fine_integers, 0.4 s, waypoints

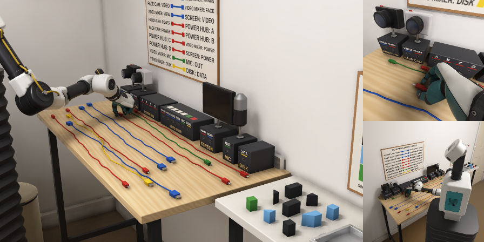R 504 -382 15, 29 40 -87, 81 -59 0, 12, tips 15 28 124, 15 65 125, 6 43 74, -10 40 66, -22 39 60. Base. Camera -1143 -1429 600, 86 40 -31, 41 -91 -3
50359,-38238,1533,-25202,-12883,-6707,1176,1489,2764,12428,1521,6531,12539,617,4348,7414,-964,3991,6585,-2155,3889,5967,0,0,0

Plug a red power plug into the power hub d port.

50383,-38240,1509,-25209,-12885,-6715,477,1488,3264,12428,1521,6031,12539,610,4335,7408,-968,3989,6588,-2059,3864,5936,5,12,2
